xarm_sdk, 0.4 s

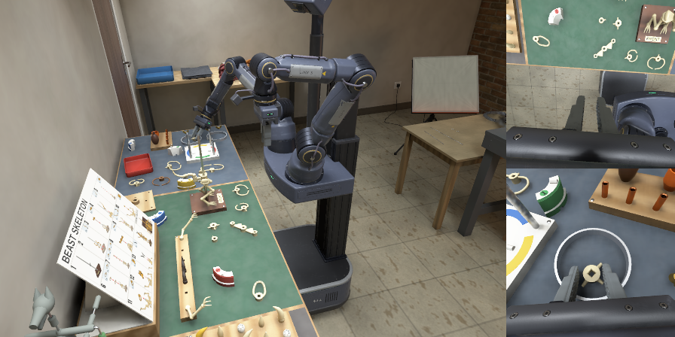R 471 -545 21, 59 31 -74, 47 -89 0, 35. L 279 368 392, 0 0 -100, -1 -100 0, 18. Base. Camera 515 1275 849, -18 -84 -51, -97 23 -5
right.set_servo_cartesian([471.2, -544.7, 20.6, -179.7, -42.2, 27.5])
right.set_gripper_position(271)
left.set_servo_cartesian([279.4, 368.1, 391.7, -179.8, -0.1, -0.7])
left.set_gripper_position(136)
base.move(0.0, 0.0, 0.0)

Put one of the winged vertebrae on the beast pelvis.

right.set_servo_cartesian([473.7, -543.6, 18.4, -179.7, -42.1, 27.5])
right.set_gripper_position(16)
left.set_servo_cartesian([279.3, 368.2, 391.7, -179.8, -0.1, -0.7])
base.move(-0.1, 0.1, 0.0)
